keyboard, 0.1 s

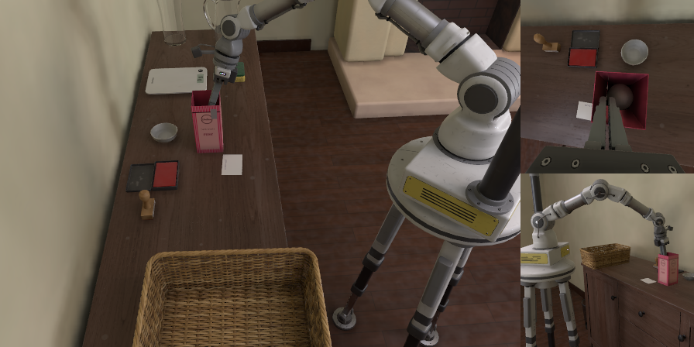R -141 733 1026, -32 93 -17, -7 15 99, 4. Camera 1686, 0 70 72, 100 0 0

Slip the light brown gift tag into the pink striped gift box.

> d2 r15 w2 z3
